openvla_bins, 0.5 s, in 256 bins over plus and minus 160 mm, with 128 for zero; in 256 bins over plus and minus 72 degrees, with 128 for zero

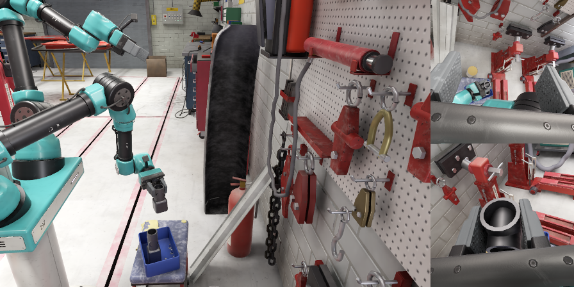R -225 186 1178, 53 53 -66, -84 21 -50, 41. L -281 -336 1100, 83 56 0, -8 12 -99, 94. Camera 1387, 1 -92 -40

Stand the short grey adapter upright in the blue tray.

91 198 172 128 139 133 86 128 128 128 128 128 128 255
